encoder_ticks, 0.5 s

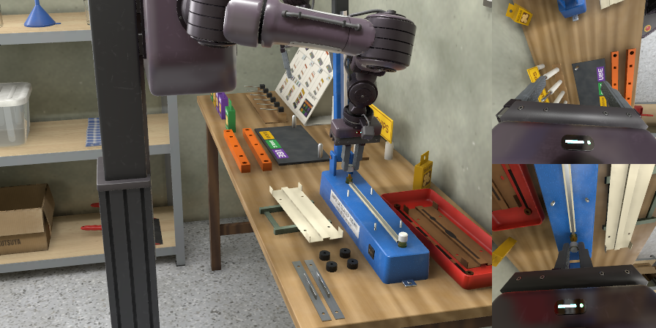R joints 81 18 -106 93 -60 -6 73, 432 23 111, 0 21 -98, -100 0 0, 17. L joints 134 79 -131 127 -74 4 -150, 412 305 280, 19 -11 -98, -94 26 -21, 110. Torso joints 789. Base. Camera -105 -1372 726, 18 91 -38, 98 -20 -1
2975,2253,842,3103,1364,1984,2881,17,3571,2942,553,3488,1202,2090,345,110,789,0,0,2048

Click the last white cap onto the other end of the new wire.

2971,2250,840,3098,1368,1981,2878,0,3571,2942,553,3488,1202,2090,344,110,789,0,0,2048
